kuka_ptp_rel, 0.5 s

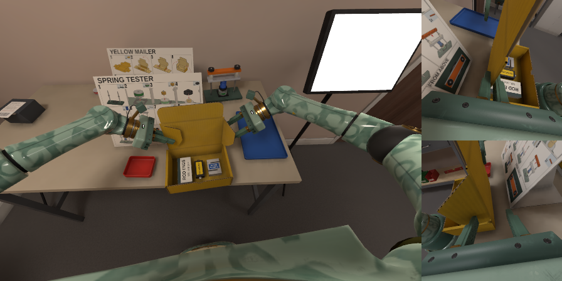R joints 62 45 -70 81 141 -70 -58, 507 -143 137, -3 81 -58, 100 3 -1, 58. L joints 66 42 -78 87 135 -58 -54, 495 82 138, -2 -82 -58, -100 1 2, 7. Torso joints 358. Base. Head -9 53. Camera 132 -12 586, 60 -9 -80, -15 -99 0

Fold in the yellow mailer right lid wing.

R: PTP_REL {A1 0.31, A2 -2.97, A3 -1.42, A4 3.86, A5 -6.00, A6 5.19, A7 4.79}
R: GRIP(25.0)
L: PTP_REL {A1 0.05, A2 0.00, A3 -0.06, A4 0.11, A5 -0.12, A6 0.10, A7 0.11}
L: GRIP(4.5)
